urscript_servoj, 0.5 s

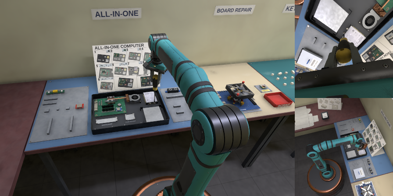R joints -10 -9 104 0 85 43, 554 86 181, 0 0 -100, 54 84 0, 31. Camera -293 213 786, 75 -8 -65, -7 -100 3
servoj([-0.1730, -0.1609, 1.8221, -0.0010, 1.4815, 0.7436])
rq_move(184)

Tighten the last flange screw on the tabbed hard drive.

servoj([-0.1712, -0.1508, 1.8168, 0.0038, 1.4766, 2.0360])
rq_move(205)
